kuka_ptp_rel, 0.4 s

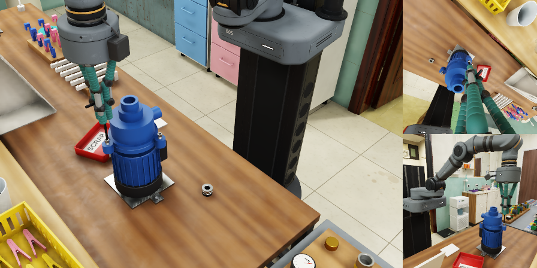R joints -9 4 44 51 -32 102 -98, 676 68 230, 1 0 -100, 95 -32 1, 4. Torso joints 752. Base. Camera 1048 639 732, -58 -50 -64, -66 75 1

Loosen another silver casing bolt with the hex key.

PTP_REL {A1 -5.95, A2 7.75, A3 0.96, A4 -2.06, A5 -0.79, A6 1.55, A7 48.67}
GRIP(0.0)
